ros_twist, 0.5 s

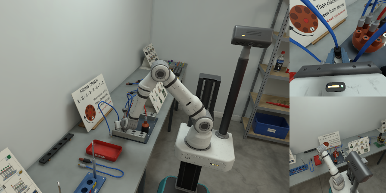R 44 -539 888, -59 -60 -54, -70 71 -2, 20. Base. Camera 1143 -61 1716, -86 -24 -45, -30 95 6

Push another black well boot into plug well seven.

twist: {linear: {x: -0.002, y: -0.003, z: -0.045}, angular: {x: 0.01, y: 0.00, z: 0.00}}
gripper: {position: 0.000}
cmd_vel: {linear: {x: 0.000, y: 0.000}, angular: {z: 0.000}}
